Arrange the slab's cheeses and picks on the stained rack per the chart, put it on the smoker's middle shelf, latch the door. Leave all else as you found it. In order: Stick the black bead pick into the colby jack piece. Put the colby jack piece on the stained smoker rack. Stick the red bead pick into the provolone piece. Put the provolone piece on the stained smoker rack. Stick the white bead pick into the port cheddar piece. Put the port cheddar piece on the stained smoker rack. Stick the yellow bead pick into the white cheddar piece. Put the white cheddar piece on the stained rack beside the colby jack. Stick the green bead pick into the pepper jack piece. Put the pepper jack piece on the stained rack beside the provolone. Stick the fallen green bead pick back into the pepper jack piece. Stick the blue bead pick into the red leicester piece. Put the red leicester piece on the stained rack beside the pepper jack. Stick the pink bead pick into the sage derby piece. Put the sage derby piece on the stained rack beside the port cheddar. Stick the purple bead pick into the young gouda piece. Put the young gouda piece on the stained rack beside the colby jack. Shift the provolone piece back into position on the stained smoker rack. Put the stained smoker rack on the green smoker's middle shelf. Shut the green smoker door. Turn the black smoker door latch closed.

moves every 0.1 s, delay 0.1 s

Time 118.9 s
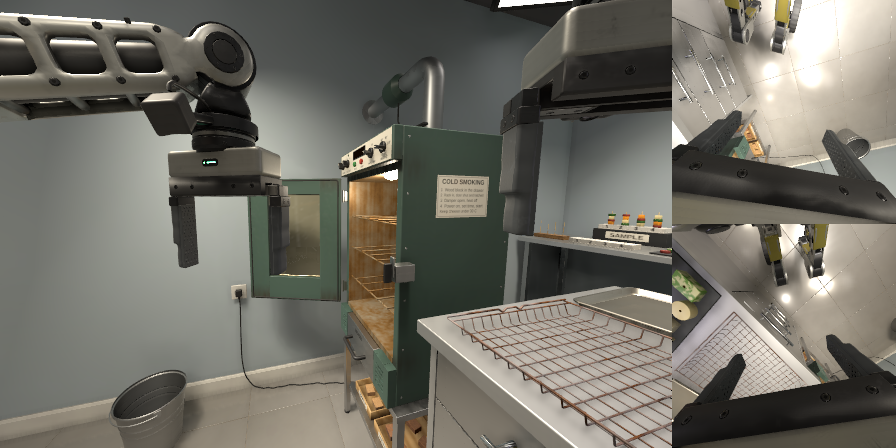C506 R546506286500600500403500523110e584480232 L468520314500600500403500523110e411489277 E513506

hold
R500499500 L500499500
R500495500e500495500 L500495500e500495500
R500490500e500490500 L500490500e500490500
R500486500e500485500 L500486500e500485500
R500482500e500482500 L500482500e500482500
R500478500e499479500 L500478500e501479500
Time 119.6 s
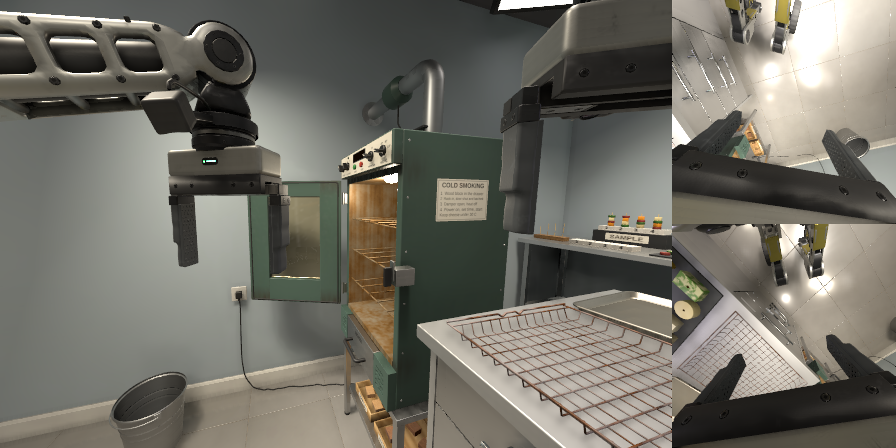C506 R546505286500600500403500523110e584480232 L468519314500600500403500523110e411489277 E513506

R500474500e498478501 L500474500e502478500
R500475500e499479501 L500475500e502478500
R500478500e500479501 L500478500e500479500
R500480500e500479500 L500480500e499479500
R500480500e500479500 L500480500e499479500
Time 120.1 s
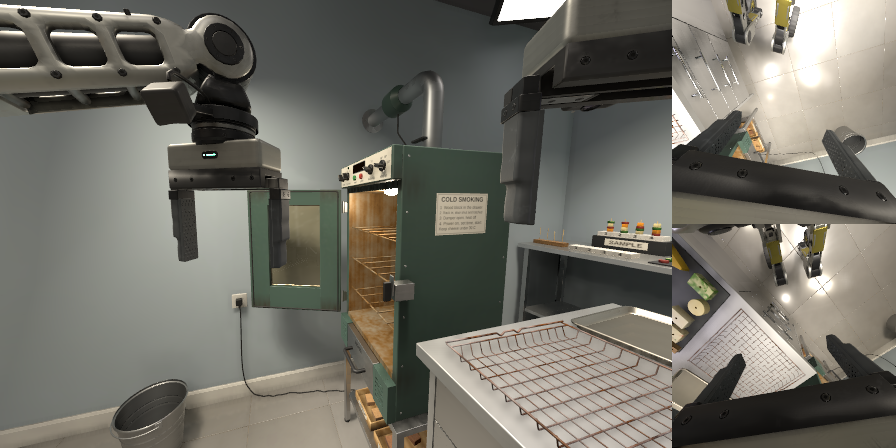C506 R546504286500600500403500523110e583480233 L468518314500600500403500523110e412488277 E513506

R500479500e500479500 L500479500e500479500
R500478500e500479500 L500478500e500479500
R500479500e500479500 L500479500e500479500
R500479500e500479500 L500479500e500479500
R500480500e500479500 L500480500e500479500
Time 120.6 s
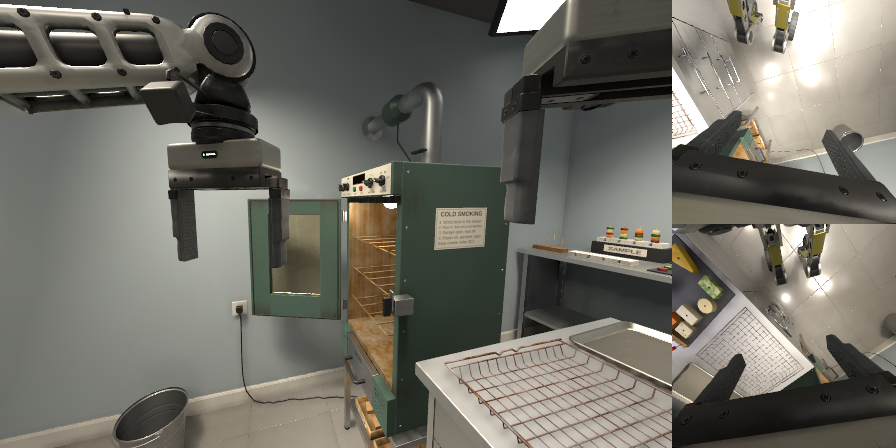C506 R546504286500600500403500523110e583480233 L468518314500600500403500523110e412488277 E513506

R500479500e500479500 L500479500e500479500
R500480500e500479500 L500480500e500479500
R500479500e500479500 L500479500e500479500
R500480500e501479500 L500480500e499479500
R500478500e500479500 L500478500e500479500
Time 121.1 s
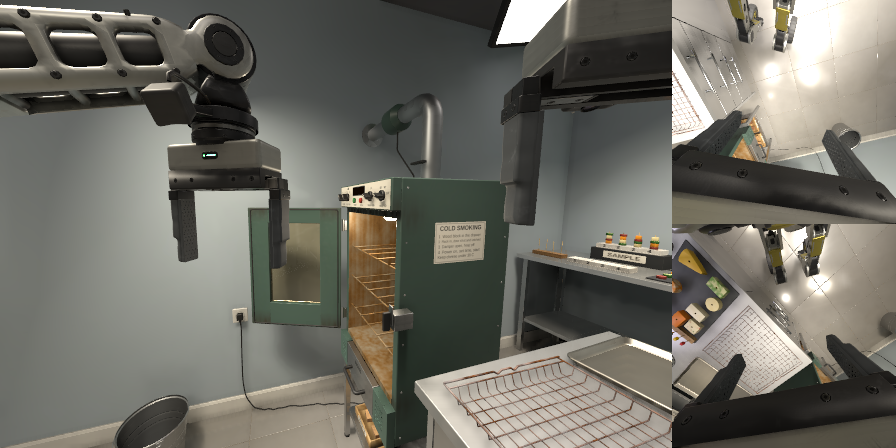C506 R546504286500600500403500523110e583480233 L468518314500600500403500523110e412488277 E513506

R500480500e500479500 L500480500e500480500
R500480500e500479500 L500480500e500480500
R500480500e501479500 L500480500e500479500
R500479500e500479500 L500479500e500479500
R500480500e500479500 L500480500e500479500
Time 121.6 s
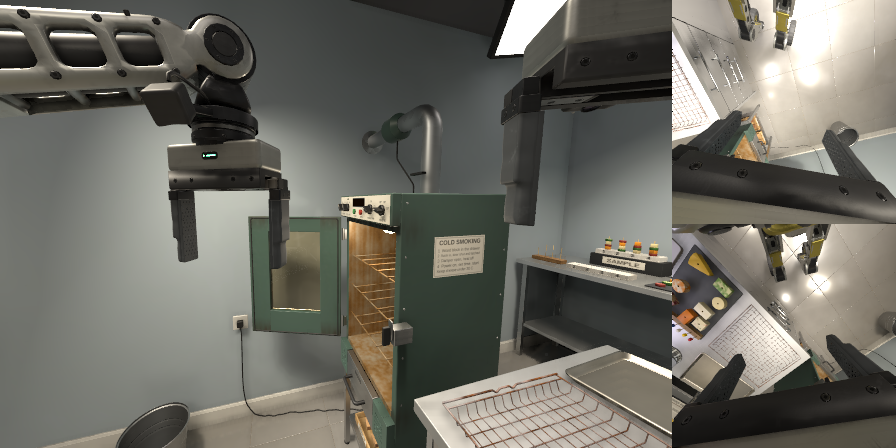C506 R546504286500600500403500523110e583480233 L468518314500600500403500523110e412488277 E513506

R500480500e500479500 L500480500e500479500
R500480500e501479500 L500480500e500479500
R500482500e501479499 L500482500e499480500
R500487500e502482499 L500486500e498482500
R500492500e502488499 L500492500e498489500
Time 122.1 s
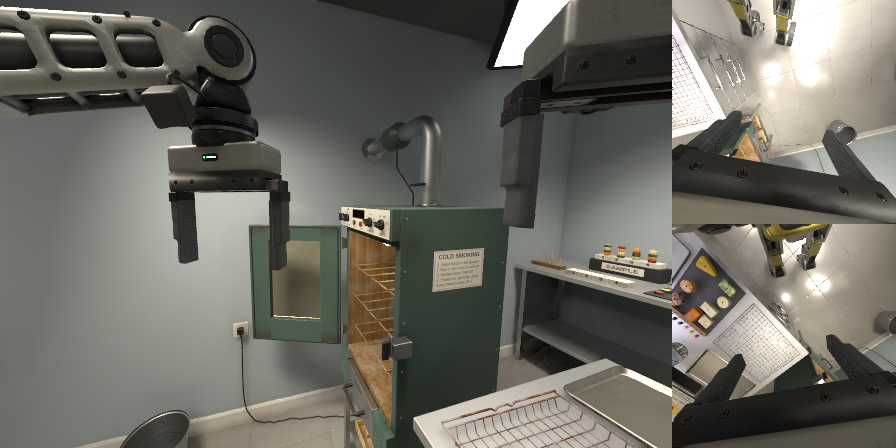C506 R546505286500600500403500523110e583480233 L468519314500600500403500523110e412489277 E513506

R500496500 L500496500
hold
hold
hold
R507498501501502505460e513506500 L507504503500500497460e498505507
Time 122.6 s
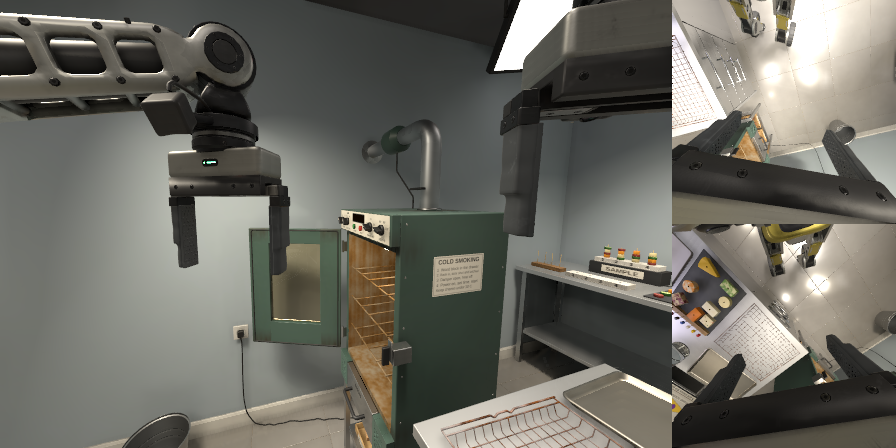C506 R546506286500600500403500523110e584480232 L468520314500600500403500523110e411489277 E513506

R515498501503505511500e528514498 L516511508500499492460e496511514
R530497503505511521500e546527491 L531522515500498485460e494516518
R543495503507515531500e558541483 L543530521500498478460e493525525
R555496502508520538500e563555474 L554536526500498472460
R561500501507522541500e560568471 L560539529500497468485
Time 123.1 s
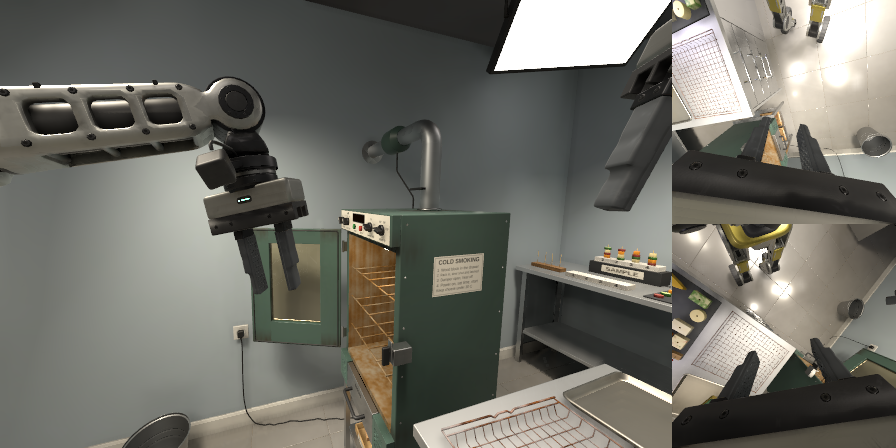C506 R560504287465593512415463538070e602491229 L483530321525597500405525521028e409496285 E513506

R563504498506524542500e551577469 L560536529500495465500
R565508495505525541500e537577462 L556530528500492463500
R565514490503525541500e524578459 L551520526498488459500
R563520487500525541500 L544510525496484455500
R557526484497524538500 L531503523495483455500
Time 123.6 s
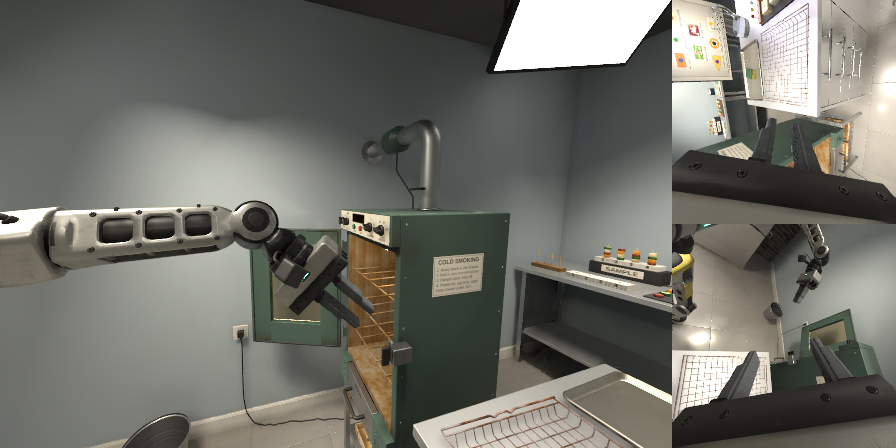C506 R594509284423544546487418556070e625530210 L512546336580560507440580507022e406514297 E513506

R550528483496522535500 L517498522495483458500
R540528484494519531500 L504494520495483464500
R530526485492515526500e485542474 L495492517496484470500
R524525487492513523500 L490491514496486473500
R521524488492512522500 L487492514496487474500
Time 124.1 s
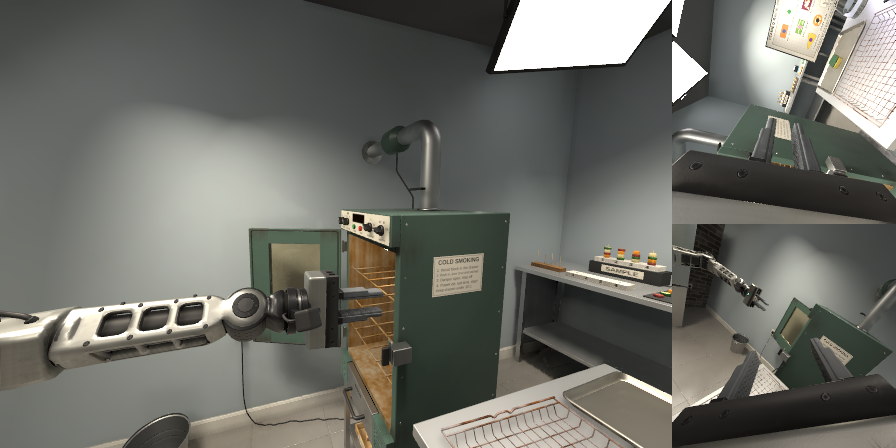C506 R616523276430506571553437557070e621561191 L518544346595501531503600490022e399541301 E513506

R516524490488511521500 L480492512497486475500
R511523491486510520500 L474492510497486476500e498555485
R508522491485509519500 L470492509497486476500
R505523494479510520500 L463493508497484472500
R501525499470512521500e490490479 L450491506497480466500
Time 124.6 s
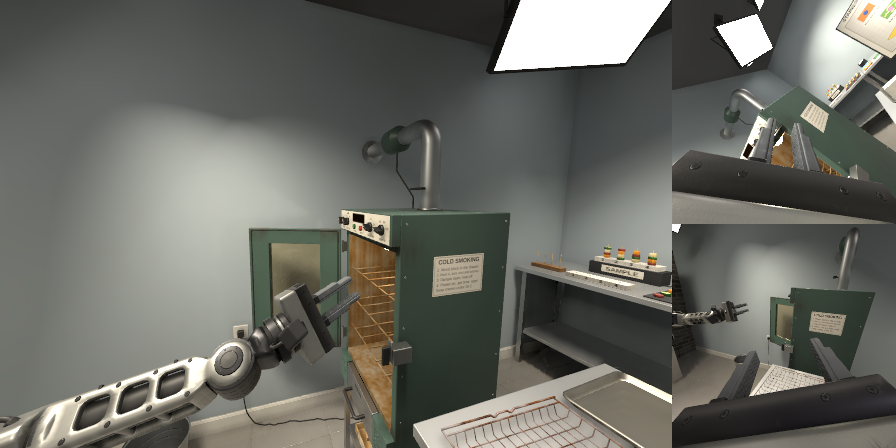C506 R624535270445500584581477553070e612571179 L505539352575464555549587491022e398569295 E513506

R496524503463514520500e496478483 L436492502498478461500
R494519509458516515500e505467492 L426494495499477458500
R494517514456518510500 L422497486501477457500
R497516517456521505500 L423500479502477457500e514532478
R500519520457524501500 L431501476503479456500e525532487
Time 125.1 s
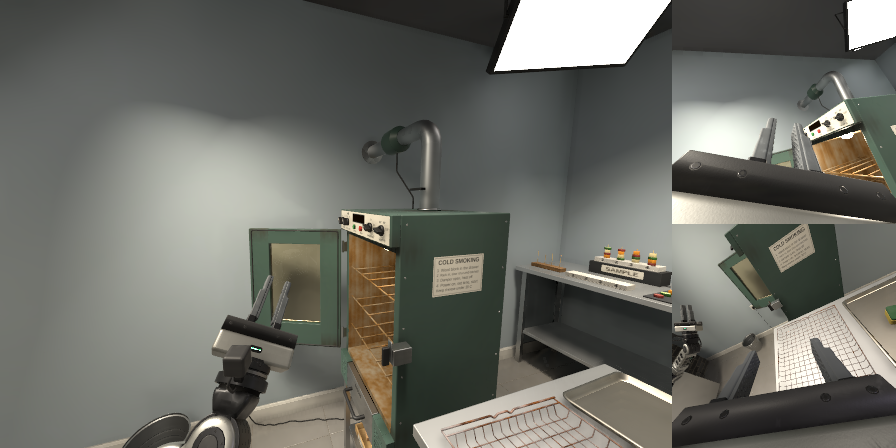C506 R622547275465549580593531522070e612558173 L468536349508433574593532519022e400591282 E513506

R503524523458526498500 L444499476504480456500
R504534525459527497500 L472499485500484471500
R503547525460526497500 L511501503490491502500
R500556521463523497500 L534510514481497527500
R497557514469518497500 L535528513477499539500e478490495
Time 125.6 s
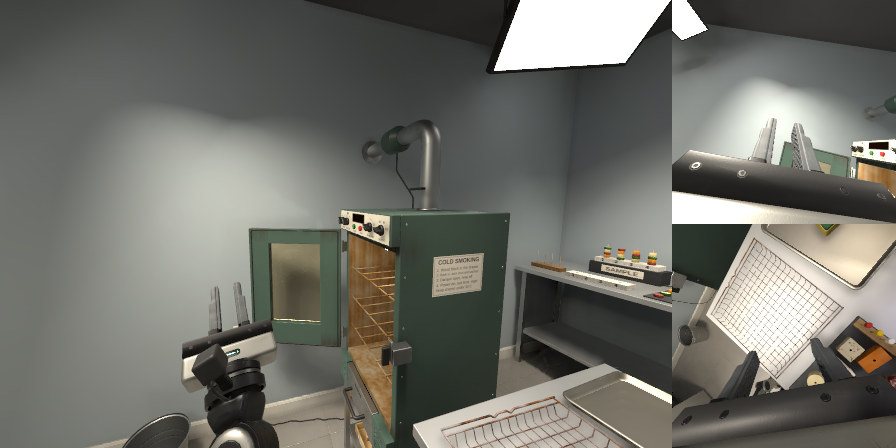C506 R623565287495595531588519457070e625544201 L454537343464442573589501545022e415603280 E513506

R496549508477513498500e502501538 L528545504476499543500e464486486
R496533503485508499500 L521557496477500545500e459483480
R498518501492504500500 L515564489478501545500e459480477
R499508500497502500500 L510569481478502545500e460476477
L506568475479504543500e465473480
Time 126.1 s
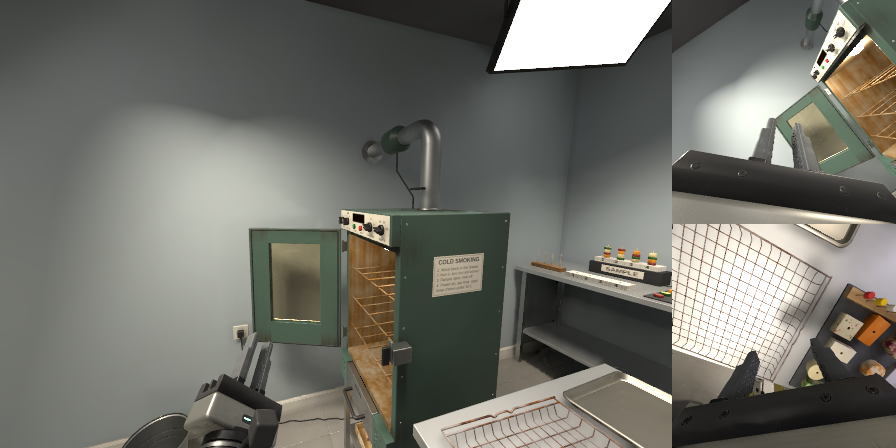C506 R621584290500600499579500439070e627544220 L466564342503465593554579528022e398596272 E513506

L503563472482506539500e470472483
L501551474485506531500e478477488
L500534481490505521500
L500519490494503512500
L500508496
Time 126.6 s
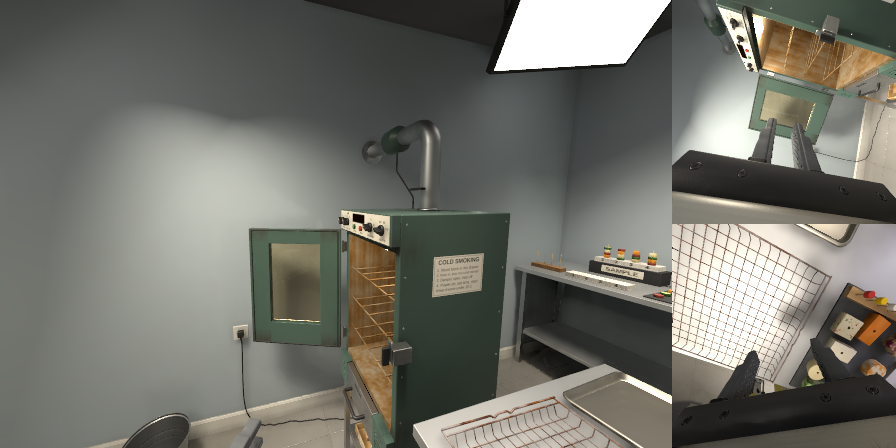C506 R621585290500600500579500438070e627545220 L467591330523498597502600501022e384584264 E513506

hold
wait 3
B500500503
B500500512
B500500525
R499500501 B500500539
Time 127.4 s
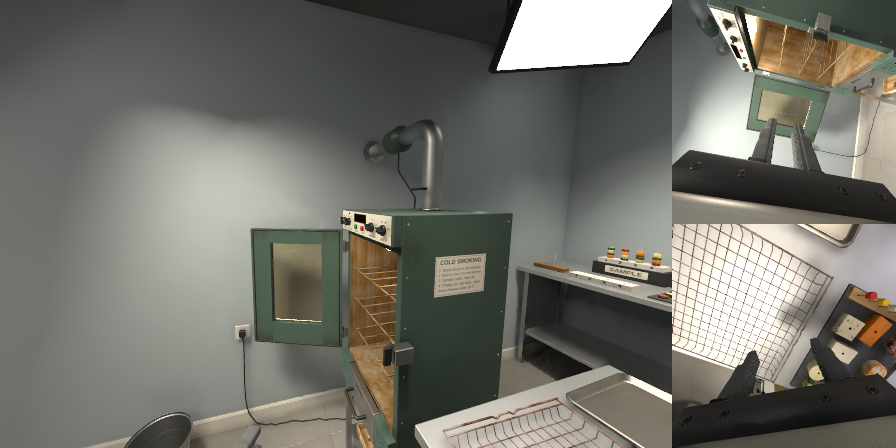C506 R621584290500600500579500438070e627545220 L467592329524500597500600500022e384583264 E513506

L499500500 B500500552
R499500501 B500500562
R499500501 L499500500 B500500569
B500500573
R500500500500499500500 L499500500500499500500 B500500575
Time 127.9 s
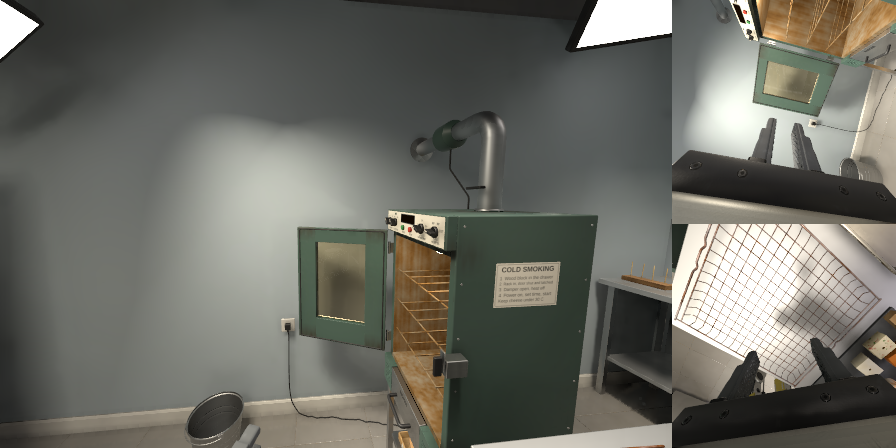C506 R621584290500600500579500438070e627545220 L467592329524500597500600500022e383582264 E513506

R500500500 B500500573
B500500569
B500500562
B500500552
L501500500 B500500540
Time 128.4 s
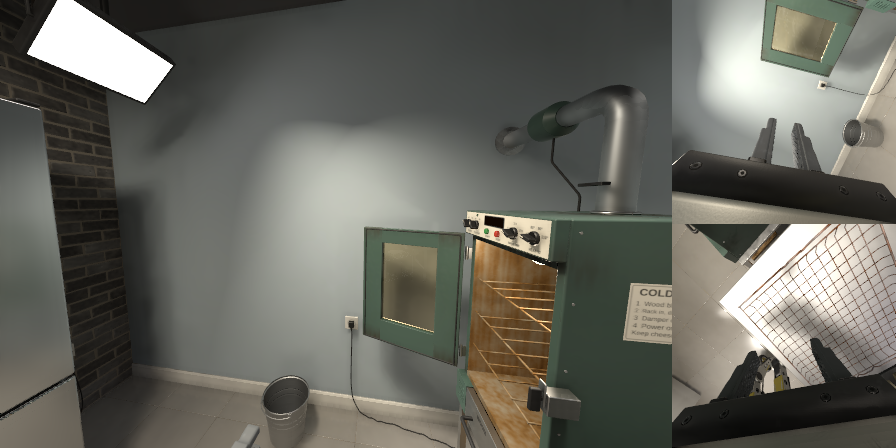C506 R621585290500600500579500439070e627545220 L467592329523500597500600500022e384583264 E513506

R501500499 B500500527
B500500512
R501500498500501500500 L501500500 B505500498
B517500486
L501500502500501500500 B531499476
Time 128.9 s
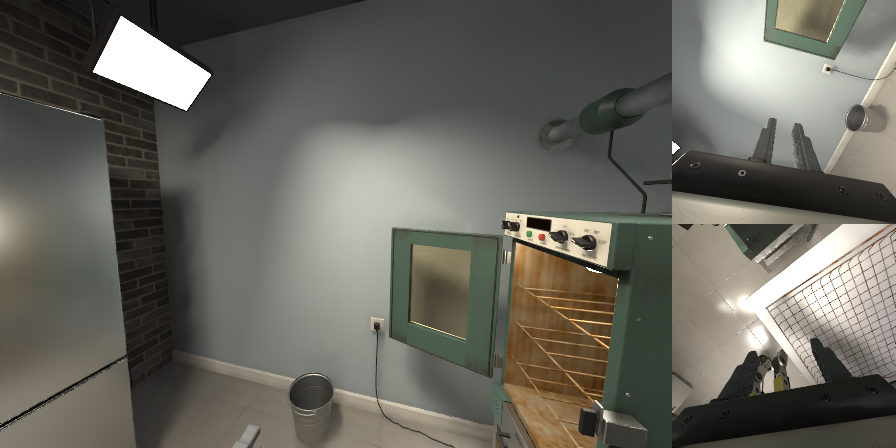C506 R621584290500600500579500439070e627545220 L467592329523500597500600500022e384583264 E513506

B543499467
R501501501 L501501502 B553498459
B559498454
L502501501 B562497451
B562497452
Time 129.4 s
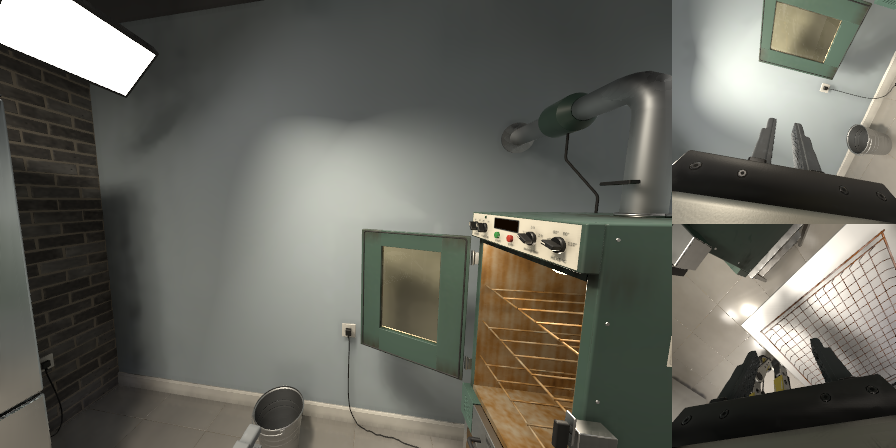C506 R621584290500600500579500438070e627545220 L467592329524500597500600500022e384583264 E513506

B558497455
B550498460
B540499468
L499499498 B528499477
B514500488
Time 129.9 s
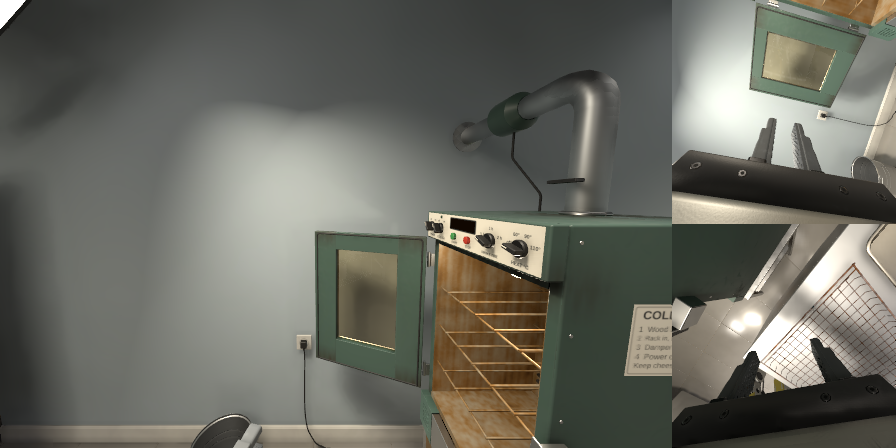C506 R621585290500600499579500438070e627544219 L467592329524500597500600500022e384583264 E513506

R499499500 L499499498 B503500494
B499500489
B499500477
R502501500 B500500464
B501500454
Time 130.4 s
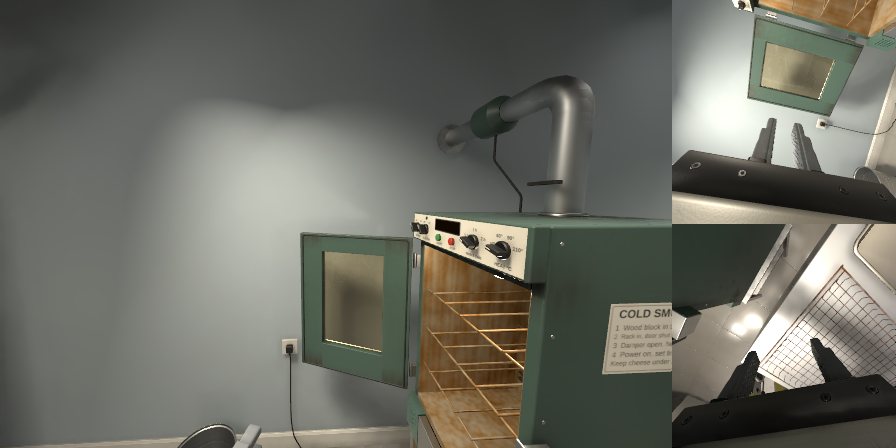C506 R621584290500600500579500438070e627545220 L467592329524500597500600500022e384583264 E513506

R500500498 B501500444
R500500499 L501500500 B501500436
B501500429
B501500425
B501500422
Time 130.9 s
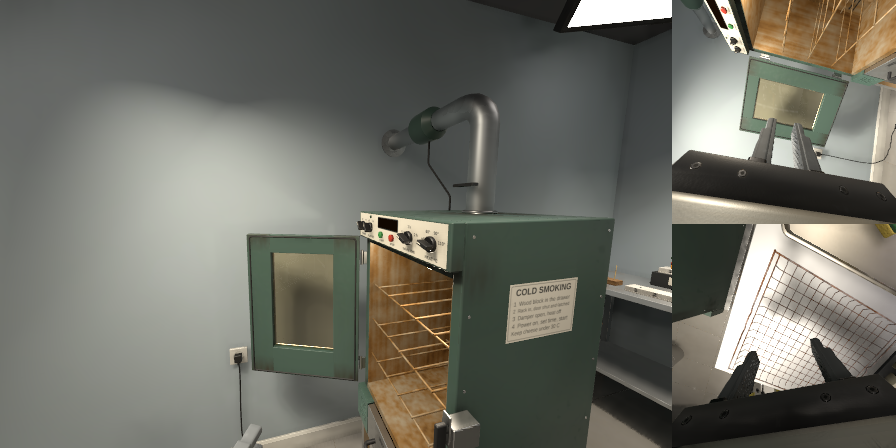C506 R621584290500600500579500438070e627545220 L468592329524500597500600500022e384583264 E513506

R500500499 L500500500 B501500421
B501500421
B501500424
B501500429
B500500436
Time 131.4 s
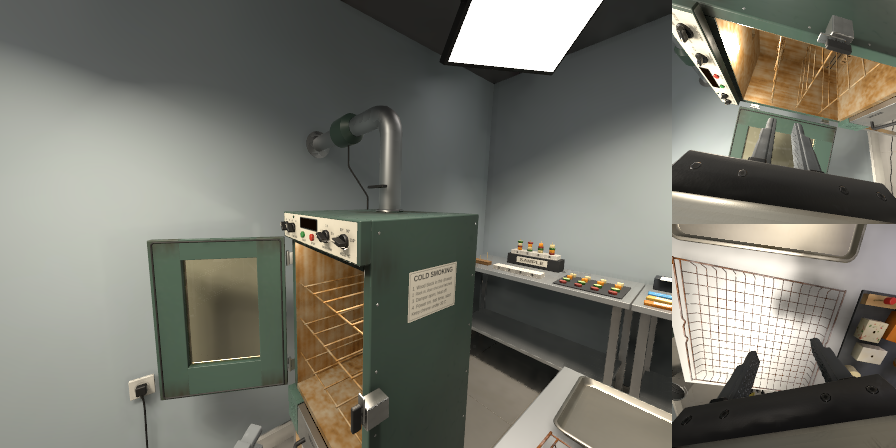C506 R621584289500600500579500438070e627545219 L468592329524500597500600500022e384583264 E513506

R500500501 B500500443
B500500452
B501500463
R499500501 L499500500 B501500475
B500500487
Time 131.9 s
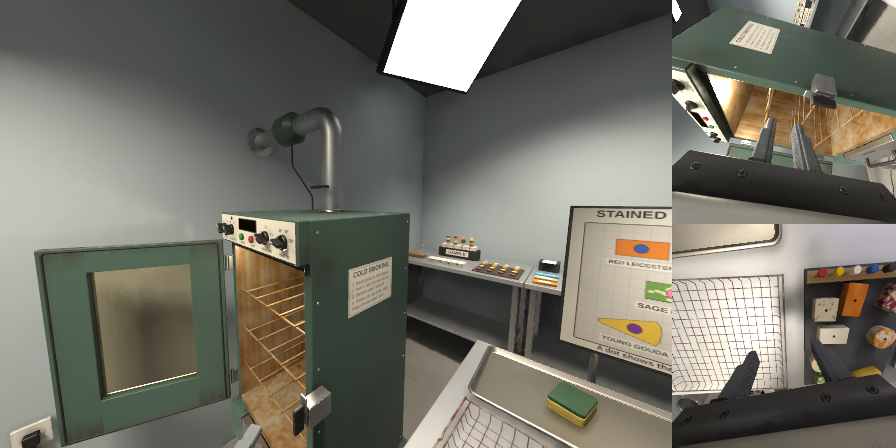C506 R621584290500600500579500438070e627545220 L468592329524500597500600500022e384583264 E513506

R499500501 L499500500
hold
hold
L500500500
hold
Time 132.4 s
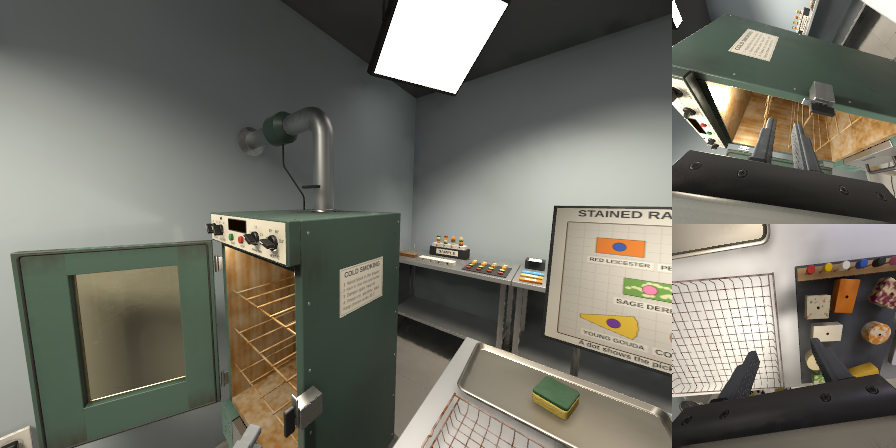C506 R621584290500600500579500438070e627545220 L467592329524500597500600500022e384583264 E513506

hold
E493504
E473517
E442537
E408558
E379576
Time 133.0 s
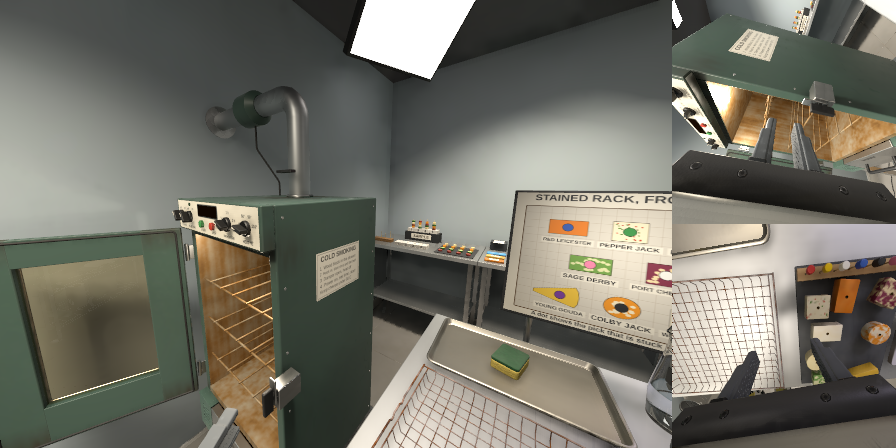C511 R611582306500600500587500450070e627543238 L453590324510500600500600500022e380581248 E505511

E360588
E353593
E357590
E374579
E400562
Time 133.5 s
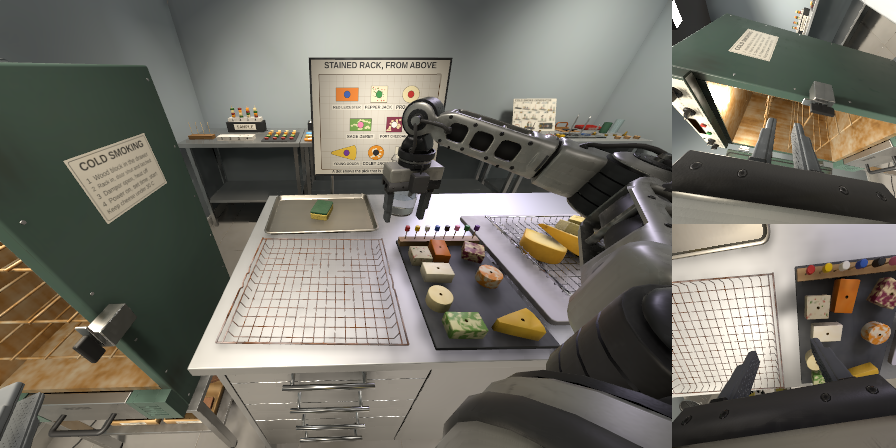C538 R529572363500600500598500521070e586532323 L400579271441500581500600500022e396570165 E463537

E436540
hold
hold
hold
hold
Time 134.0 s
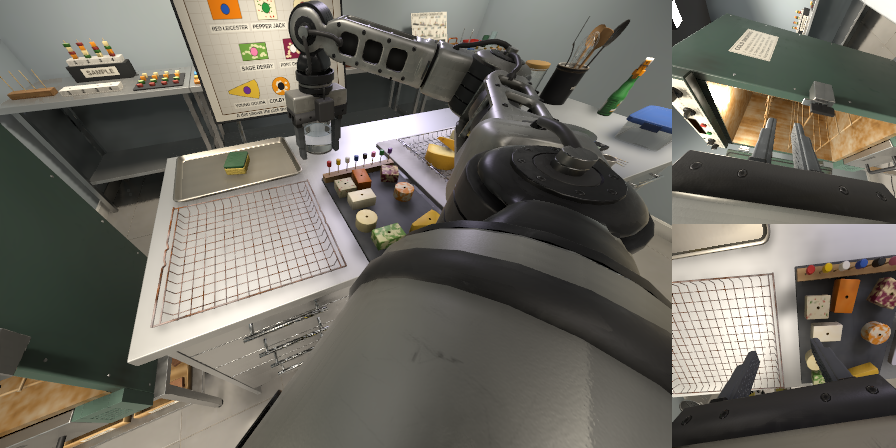C548 R490568368500600500588500547070e556528346 L392576243420500561500600500022e418567140 E447548

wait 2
R505503506500507500460
R510506513500515500500
R517511521500526500500
R522514527500534500500
R525515531500538500500
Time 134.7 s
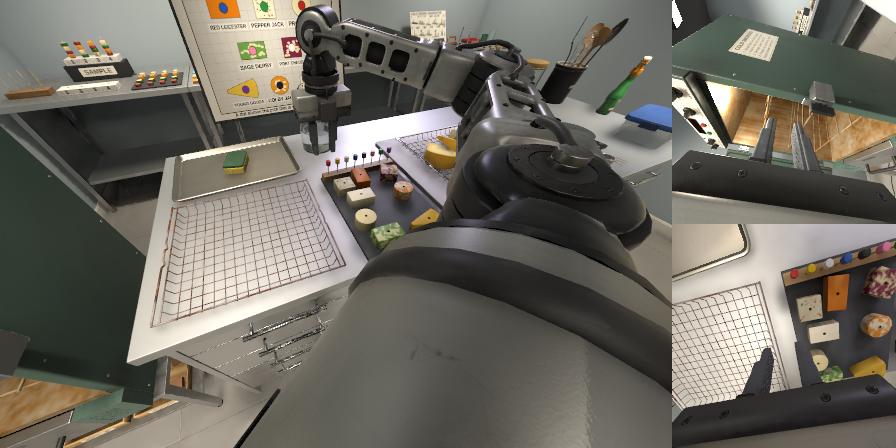C548 R493571373500600500596500528030e558529345 L392576243420500560500600500022e418566140 E446548

R526516533500539500500
R526516532501540500500
R526516532501540500500
R526515532500539500500
R525516532500539500500
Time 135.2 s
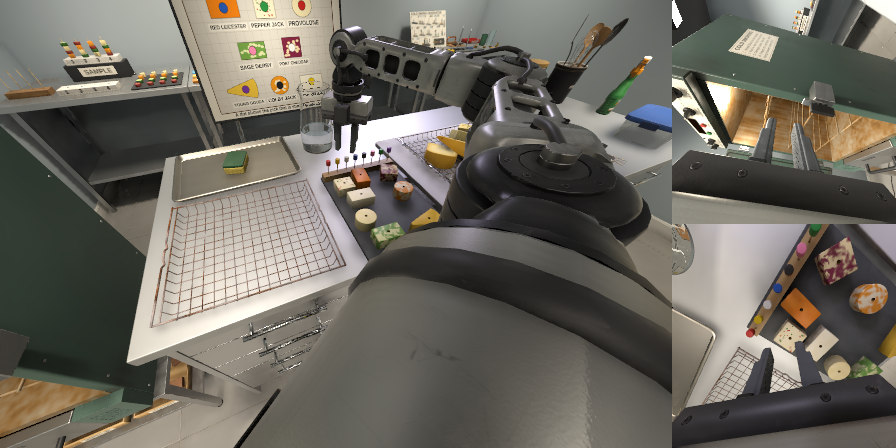C548 R507579390500600500590500457030e562530343 L392576243420500560500600500022e418566140 E446548

R524516532501539500500
R524515530501537499500
R519511524500529499500
R512508516500519500500
R506504508501510500500
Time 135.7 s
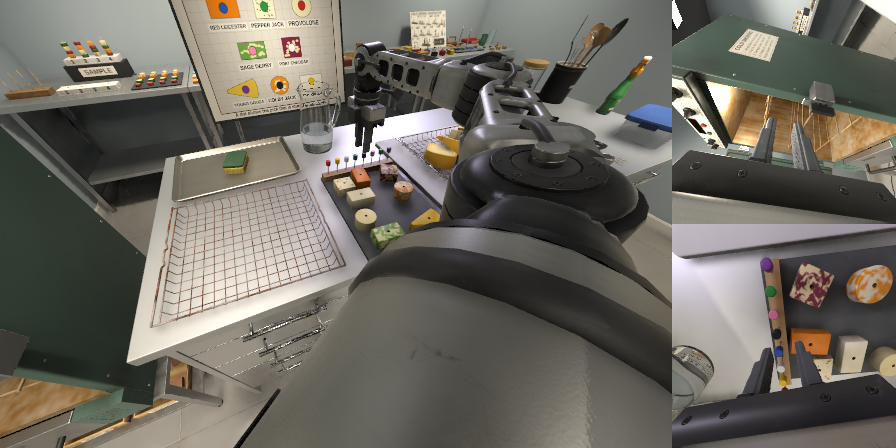C548 R520587406500600499544499410030e558532345 L392576243420500560500600500022e418566140 E446548

hold
hold
hold
R500507501
R501514502
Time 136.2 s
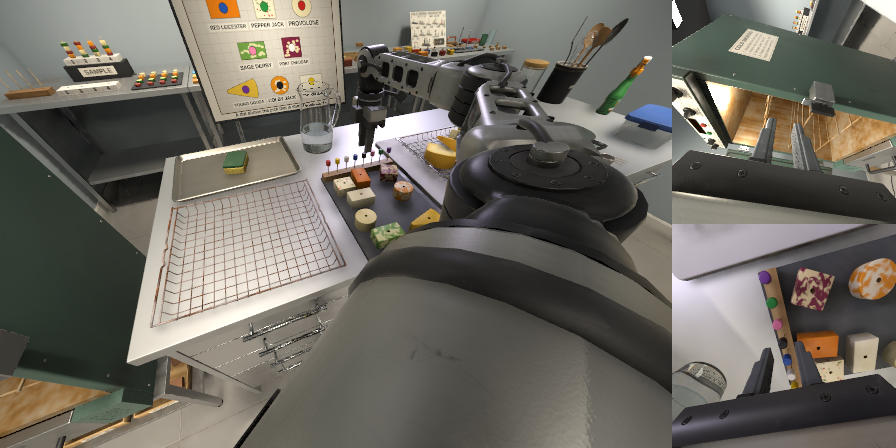C548 R521588408500600500536500407030e557532345 L392576243420500560500600500022e418566140 E446548

R500518501
R500517500
R500511500
R500505500500500501480
hold
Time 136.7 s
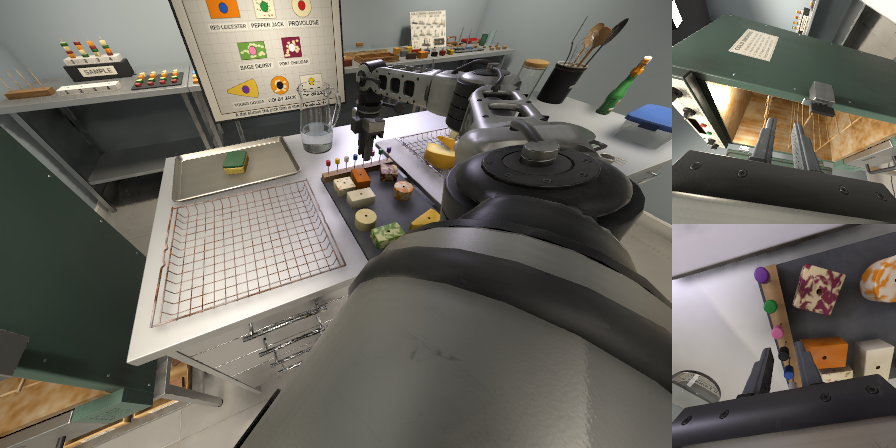C548 R522595408500600500536500407030e557534346 L392576243420500560500600500022e418566140 E446548

R500500500500500500500
hold
hold
R500496501500500500497
R500491501500500500497
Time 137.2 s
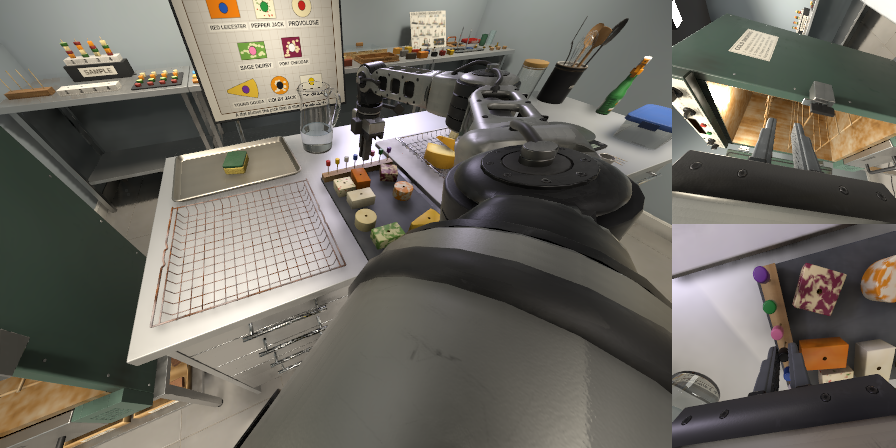C548 R522596408500600500536500407013e557534346 L392576243420500560500600500022e418566140 E446548

R500483501500500500506
R500477500
R503477496501498500500
R508482491500496500500
R517489481500491500500
